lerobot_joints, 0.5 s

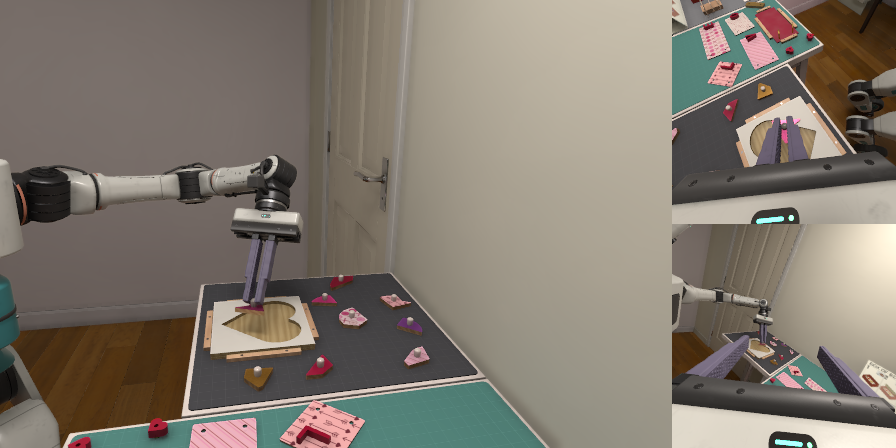R joints 43 31 17 120 -73 87 -27, 403 -157 319, 30 95 -7, 92 -27 27, 128. L joints 76 74 -63 87 -62 82 -56, 498 344 79, 22 -59 -78, -93 -36 0, 11. Torso joints 205. Base. Camera 974 -218 435, -46 84 -28, 87 49 3
{"right_j1.pos": 43.1, "right_j2.pos": 30.9, "right_j3.pos": 16.7, "right_j4.pos": 120.5, "right_j5.pos": -73.3, "right_j6.pos": 87.5, "right_j7.pos": -27.1, "right_grip.pos": 100, "left_j1.pos": 76.4, "left_j2.pos": 74.2, "left_j3.pos": -63.2, "left_j4.pos": 87.2, "left_j5.pos": -62.1, "left_j6.pos": 81.8, "left_j7.pos": -55.9, "left_grip.pos": 8, "t1.pos": 205.2, "forward.pos": 0.0, "left.pos": 0.0, "turn_left.pos": 0.0}

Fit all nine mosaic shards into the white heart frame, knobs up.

{"right_j1.pos": 43.2, "right_j2.pos": 31.0, "right_j3.pos": 16.6, "right_j4.pos": 120.4, "right_j5.pos": -73.3, "right_j6.pos": 87.5, "right_j7.pos": -27.0, "right_grip.pos": 100, "left_j1.pos": 77.3, "left_j2.pos": 70.8, "left_j3.pos": -67.1, "left_j4.pos": 81.2, "left_j5.pos": -58.3, "left_j6.pos": 91.0, "left_j7.pos": -74.4, "left_grip.pos": 0, "t1.pos": 204.6, "forward.pos": 0.0, "left.pos": 0.0, "turn_left.pos": 0.0}
